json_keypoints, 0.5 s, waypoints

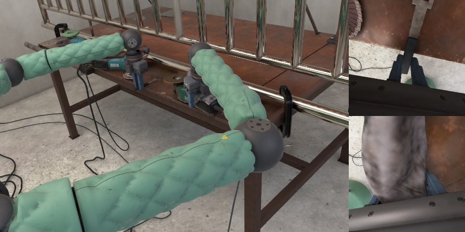R 901 67 37, 12 22 -97, 95 -30 5, 64. L 879 414 13, 0 0 -100, 0 -100 0, 18. Camera 81 -756 678, 55 66 -51, 72 -68 -11
{"right": {"points": [886.4, 40.4, 152.8, 860.5, 79.2, 34.5, 940.7, 53.9, 38.6]}, "left": {"points": [879.4, 413.9, 132.7, 879.1, 394.7, 12.7, 879.1, 432.8, 12.6]}}

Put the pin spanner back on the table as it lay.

{"right": {"points": [886.2, 40.3, 155.6, 865.8, 77.6, 37.4, 936.3, 55.0, 41.4]}, "left": {"points": [881.6, 414.3, 143.6, 880.5, 403.9, 23.6, 881.3, 424.2, 23.6]}}
